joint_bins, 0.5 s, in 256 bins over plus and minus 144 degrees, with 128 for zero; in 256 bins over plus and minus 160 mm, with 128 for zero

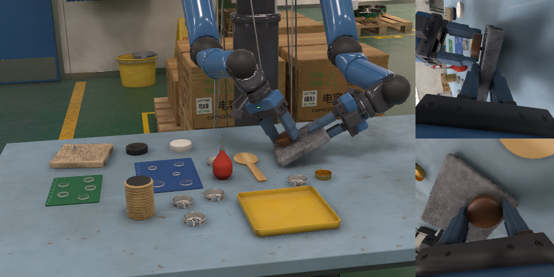R joints -19 26 76 29 -93 -116, 554 65 856, -3 50 -87, -66 -66 -36, 59. L joints 14 23 68 60 -100 -5, 570 144 867, 5 -87 -50, -3 50 -87, 23. Torso joints 667. Base. Camera 2040 -29 1372, -94 -7 -33, -6 100 -3

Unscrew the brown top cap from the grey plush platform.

128 128 128 128 128 85 133 128 128 128 128 128 128 0 128 128 128 128
